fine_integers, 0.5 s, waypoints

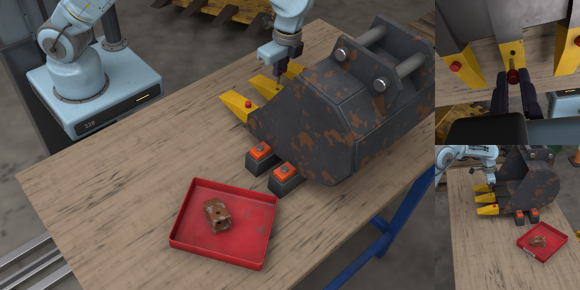R 518 370 138, 0 0 -100, -1 -100 0, 14. Camera 1068 -290 803, -51 42 -75, 63 77 0
51763,37047,13792,31373,-88,-67,1412

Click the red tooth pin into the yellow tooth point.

52183,36760,13380,31376,-64,-66,0
